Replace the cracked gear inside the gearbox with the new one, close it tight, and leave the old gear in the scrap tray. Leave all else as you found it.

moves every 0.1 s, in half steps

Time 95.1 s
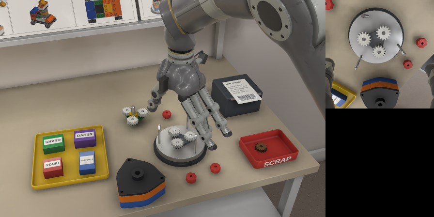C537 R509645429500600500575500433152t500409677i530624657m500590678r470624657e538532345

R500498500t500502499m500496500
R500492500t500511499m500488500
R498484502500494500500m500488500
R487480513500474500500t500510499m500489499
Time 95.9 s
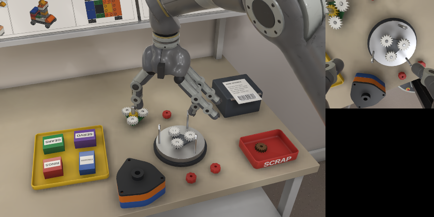C537 R502639436501600499598498480116t500426676i530624657m500566678r470624657e538534352

R454494544500412500500t500507500m500488500
R454496544500410500500t500508499m500488500
R456500544502410500500t500509499m500488500
R456504542502410500500t500509500m500488500r500500499
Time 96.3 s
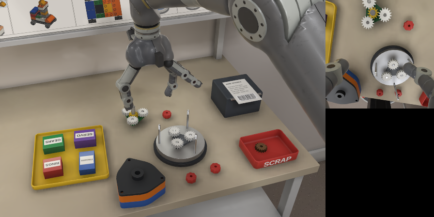C537 R491638447503600501583497555089t500436676i530624657m500549678r470624657e537542363

R456506542502412500500t500509500m500495500
R454508544502412500500t500510500m500495500
R456512542502412500500t500510500m500496500
R462516536502424502500t500510500
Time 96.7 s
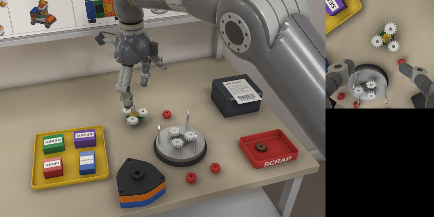C537 R481641457502600504530496595072t500447676i530624657m500543678r470619662e535552373

R471522529502442502500t500501500m500499500
R485542517502468502500t500503500i500499501m500493499r500504496
R494558504500490502500t500503500i500500499m500499500r500505495
R500542500t500505500m500501500
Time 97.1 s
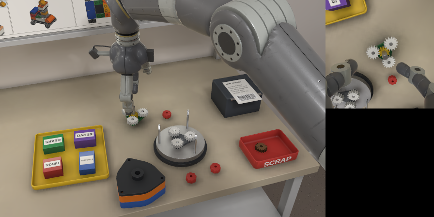C537 R478650460501600504510496599065t500451676i530622659m500539678r470619662e534559378

Rt500505500
Rt500501500m500501500
Rt500504499i500503497m500492499r500504496
R500504498t500501500i500505495m500499500r500506495
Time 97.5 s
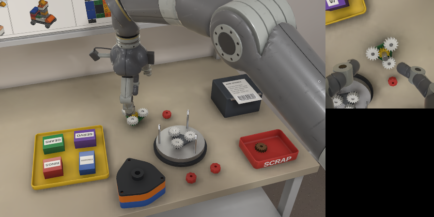C537 R478651460500600504510496599060t500455676i530619662m500538678r470618662e534559379

R500524498t500502500i500503497m500502500
R502546500i500506495r500505496
R502556502r500503497
R502552502t500501500i500505496
